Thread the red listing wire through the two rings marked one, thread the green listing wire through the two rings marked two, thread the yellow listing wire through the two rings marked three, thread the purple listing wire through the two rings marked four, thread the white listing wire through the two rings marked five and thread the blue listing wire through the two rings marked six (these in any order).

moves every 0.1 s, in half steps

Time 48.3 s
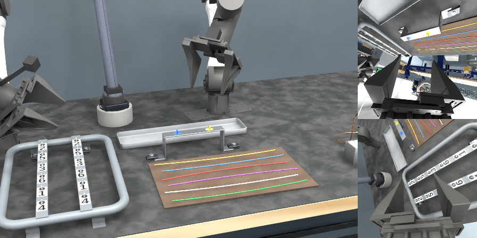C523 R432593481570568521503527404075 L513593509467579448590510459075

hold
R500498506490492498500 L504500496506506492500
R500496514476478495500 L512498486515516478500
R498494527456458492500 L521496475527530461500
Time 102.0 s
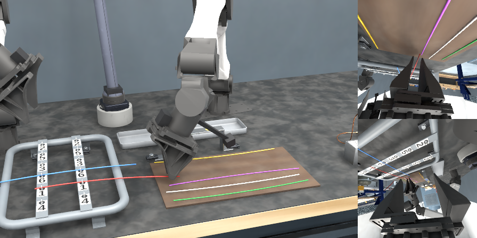C523 R415597487565576506490501600075 L490626465450585487527501404019

L499498499500500500497
L499500501501500501500
L500500500501500501497
hold
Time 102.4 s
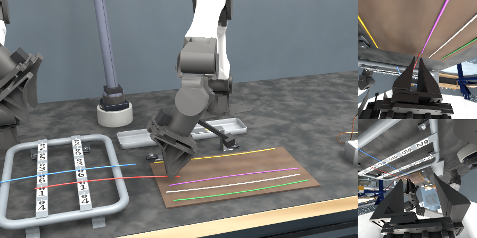C523 R415597487565576506490501600075 L490625465449585487527501404013

L499500501500500500497
hold
L501500501500500500497
L500500500
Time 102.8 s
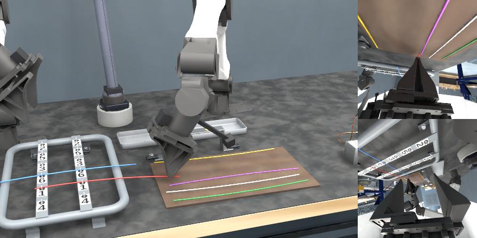C523 R415597487565576506490501600075 L490626465449585487527501404002

L494500500500500500497
L478496494
L454492486
L427488478
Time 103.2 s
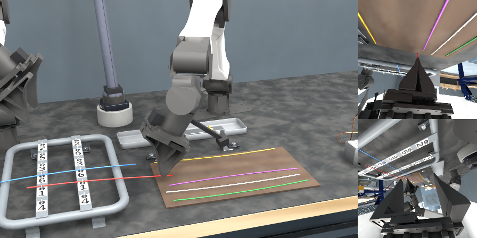C523 R415597487565576506490501600075 L484625464449585487526501404000

L412488476
L417490476499498501500
L434492479
L461496485
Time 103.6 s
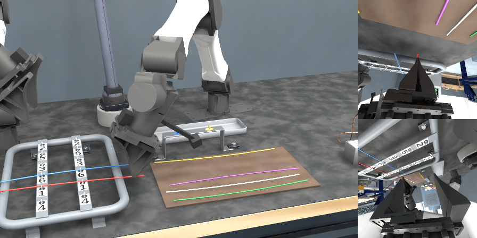C523 R415597487565576506490501600075 L470623461449585487526502404000

hold
hold
hold
L500500494499498499513
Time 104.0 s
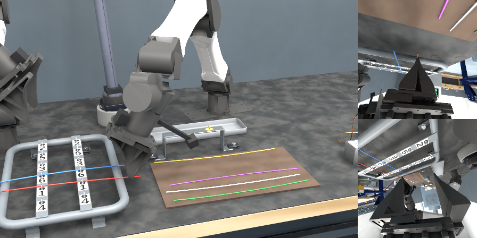C523 R415597487565576506490501600075 L469623460449585488526502404000

hold
hold
L500500497
L501496499
L510478499502498493500
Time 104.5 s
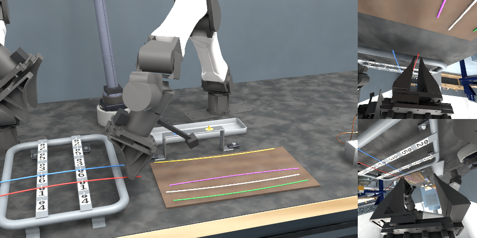C523 R415597487565576506490501600075 L469622460449585487527501404013

L521458505505498487500
L539460515509496478500
L554478529512496469500
L567494539514496465500
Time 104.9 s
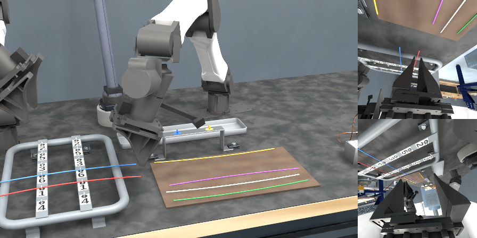C523 R415597487565576506490501600075 L475616462460591490529502404013

L572502545514498462500
L576502546515498461500
L578502548515496461500
L578502548514496462500
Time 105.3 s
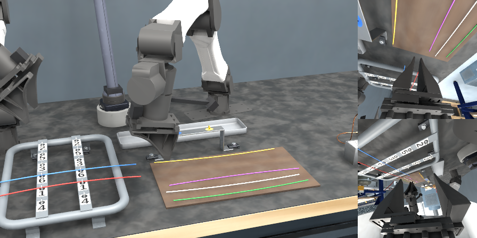C523 R415597487565576506490501600075 L490617472486599500532505405013

L578504548514496462500
L579504546515496461500
L579504549515496461500
L578502548515496461500
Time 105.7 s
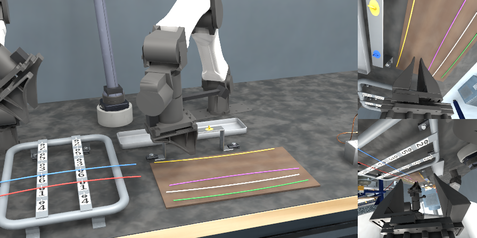C523 R415597487565576506490501600075 L505618481511599510535506407013

L575500548514496462500
L576500546515496461500
L576502546515496461500
L575508545514496462500
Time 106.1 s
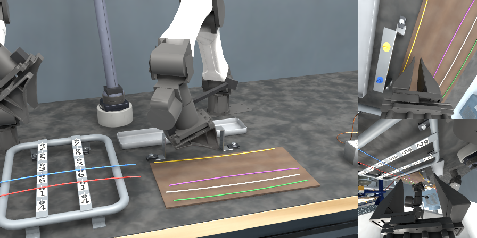C523 R415597487565576506490501600075 L519619489534592520539506408013

L572514545512496464500
L560524537509496472500
L546530528506498480500
L526524516503498489500
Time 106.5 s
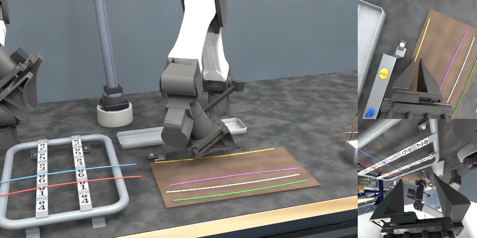C523 R415597487565576506490501600075 L529623496548583527541505409013

hold
hold
hold
L500516503
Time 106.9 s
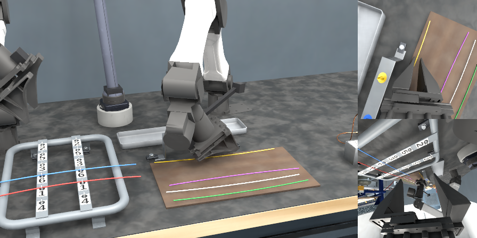C523 R415597487565576506490501600075 L529624497549583527542505409013

L500528506
L501526504
hold
L500506500
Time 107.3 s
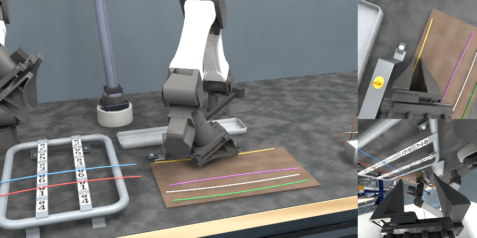C523 R415597487565576506490501600075 L530627497550582527541505409013

hold
L499506499500500500497
hold
L499506499499498501497
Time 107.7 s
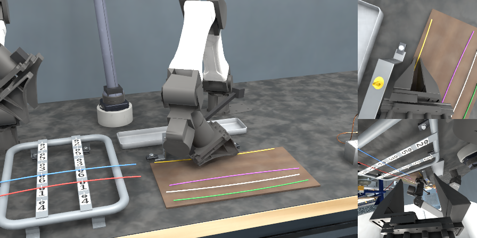C523 R415597487565576506490501600075 L530627497550582527541505409004

hold
L496506498499500501497
hold
hold
L499504499499498501500
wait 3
L497494500495500510500
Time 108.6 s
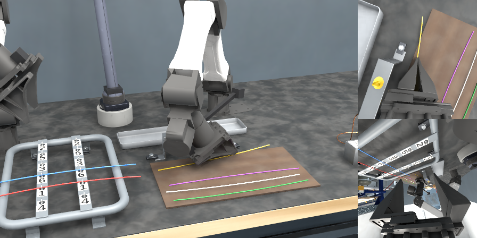C523 R415597487565576506490501600075 L530627497550582527541505409001

L497482500491500520500
L492468494488502528500
L482464484486502529500
L456476465487506521500
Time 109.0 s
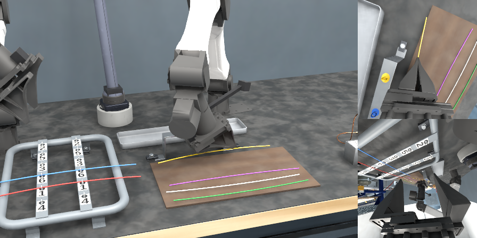C523 R415597487565576506490501600075 L528623496538590521540505408000

L427488445487510509500
L407496433489512502500
L400500429489512500500
L399500430489512500500
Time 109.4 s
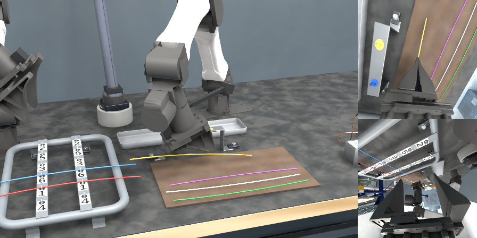C523 R415597487565576506490501599075 L513621484535593511533498406000

L403500435489512497500
L421504448489508491500
L442510464489504486500
L464516482489502483500
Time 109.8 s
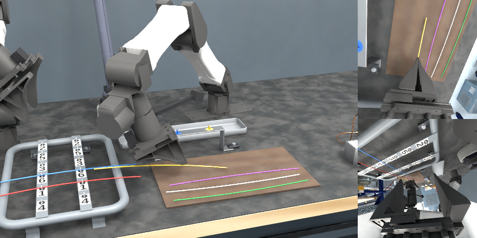C523 R415597487565576506490501600075 L499622474538592502528491404000

L479516489491500484527
L490510495
L496504498497498494500
hold
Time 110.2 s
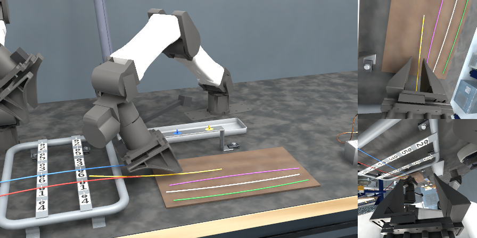C523 R415597487565576506490501600075 L495624472545589498526484405027

L503500500500500500500
L503494500498500510500
L499488501498502524500
L499488501494504547500
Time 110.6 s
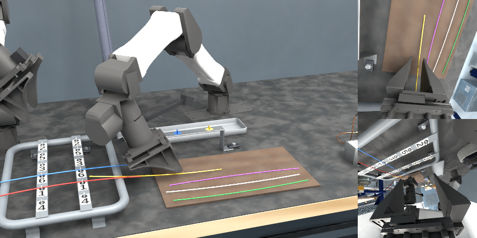C523 R415597487565576506490501600075 L495623473540592497528485405027

L496496501492506568500
L494502503490506583500
L494506503489508587500
L496506504490508586500
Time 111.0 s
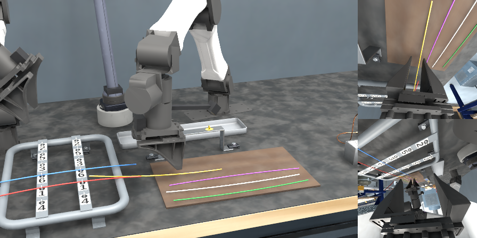C523 R415597487565576506490501600075 L494623473492599491530493405027

L497506503490508578500
L497506503492506562500
L497504503493504548500
L499502501496504528500
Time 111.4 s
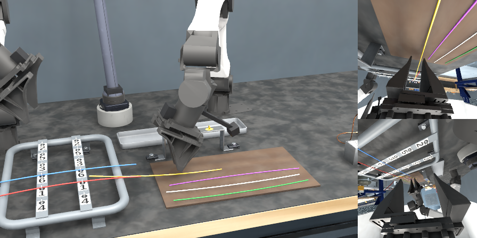C523 R415597487565576506490501599075 L494625474452587487528501404027

hold
L499498499
L499498499499500501500
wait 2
L497500494499496501500
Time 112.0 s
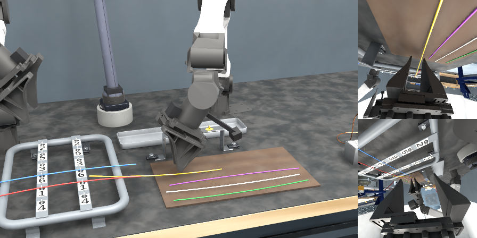C523 R415597487565576506490501600075 L494625474448584487527502404027

L498502489500492500500
L499502484499488499500
L499506484500490497500
L499518490500492497500
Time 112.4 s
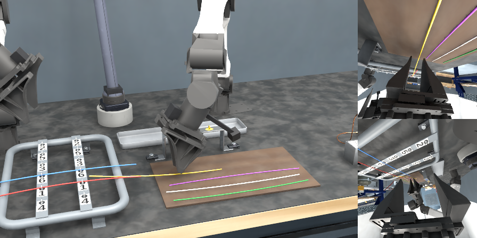C523 R415597487565576506490501600075 L494626472449584484532502405027

L500528494
L500524497
hold
hold
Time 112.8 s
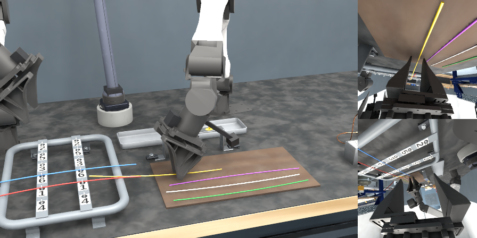C523 R415597487565576506490501600075 L493629471449585483534501406027

L501502499500500500497
hold
L500502500500500500497
hold
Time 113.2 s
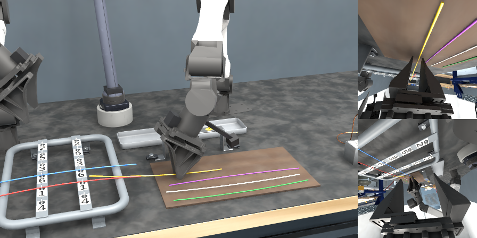C523 R415597487565576506490501600075 L494629471449585483534501406021

L500502500500500500497
hold
L500502500500500500497
hold
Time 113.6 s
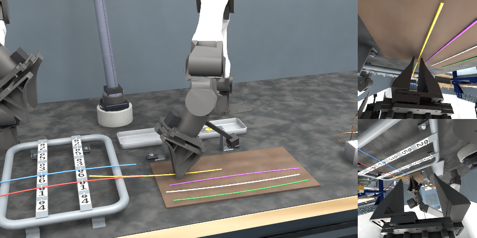C523 R415597487565576506490501600075 L494629471449585483534501406015

L500502500500500500497
hold
L500502500500500500497
hold
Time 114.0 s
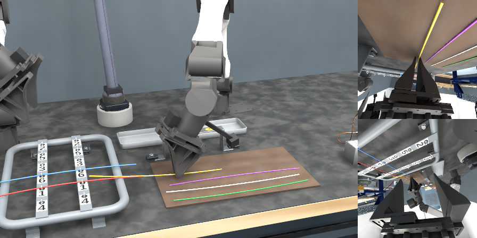C523 R415597487565576506490501600075 L494629471449585483534501406008

L500502500500500500497
hold
L500498500
L504478502500504497500
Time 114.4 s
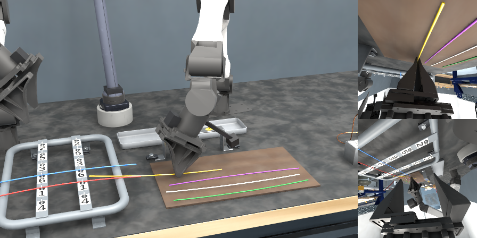C523 R415597487565576506490501600075 L494629471449585483534501406002

L508454512502510493500
L509442541502516490500
L508446572503518489500
L501466589502516490500
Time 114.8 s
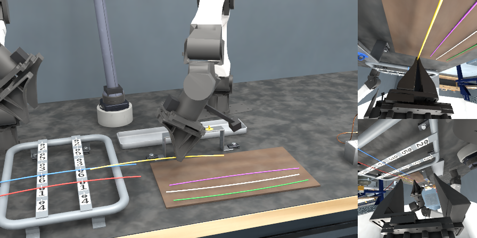C523 R415597487565576506490501600075 L495620478452587488526501403002

L497486585502512493500
L490506562
L482518533500504497500
L486518511
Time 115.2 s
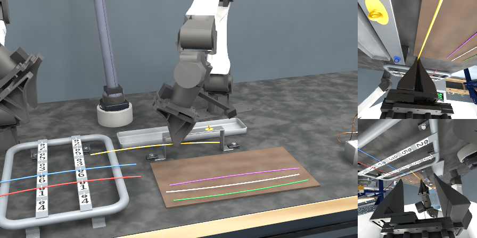C523 R415597487565576506490501600075 L493620489454589492521502402002

L493508501
hold
hold
hold
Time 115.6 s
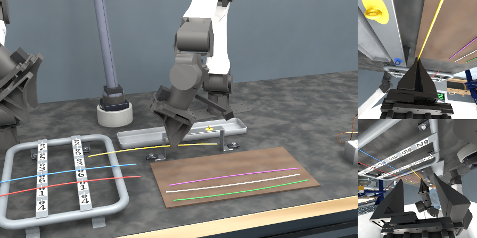C523 R415597487565576506490501599075 L492621490455589492520501402002

hold
hold
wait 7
L500500497
L493500490
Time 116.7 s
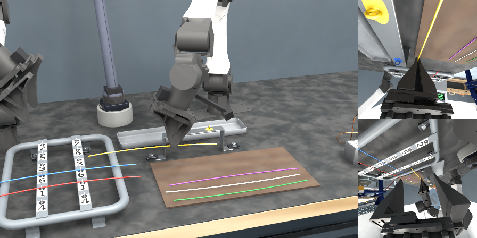C523 R415597487565576506490501600075 L492621490455589492520501402002

L488500484
L489502486
hold
hold
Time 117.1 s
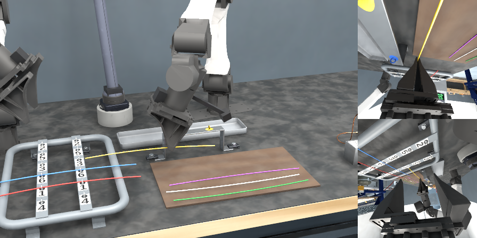C523 R415597487565576506490501599075 L490621488455589492520501402002

L499500499
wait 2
L493500496499498499500
L483500494
L476500492
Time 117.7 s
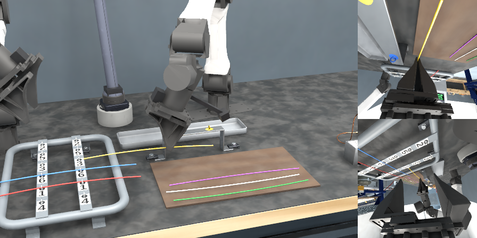C523 R415597487565576506490501600075 L488621488455589491520501402002

L475500491
L472500491
L471502492
L479502495
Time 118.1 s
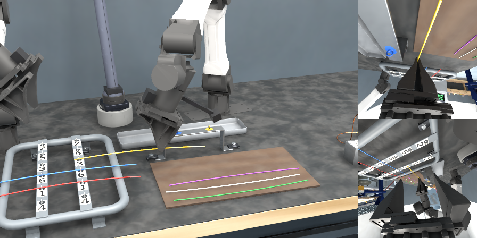C523 R415597487565576506490501600075 L484621487455589491521501402002

hold
L497500497
hold
L497500497499498501500
L487504504498494504500
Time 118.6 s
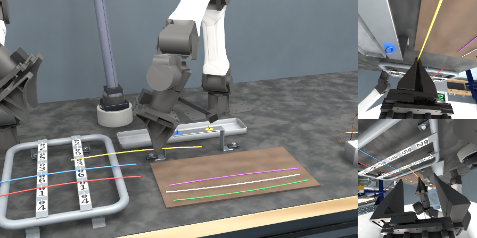C523 R415597487565576506490501599075 L482621487455589491521501402002

L473508509497490508500
L457508507497488508500
L449506498498492507500
L452506493
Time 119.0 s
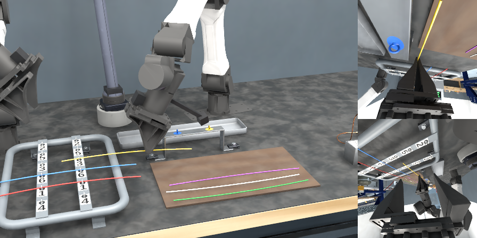C523 R415597487565576506490501599075 L476623488452587487526501404002

L461506490500498500500
L476504492
L489500494
hold
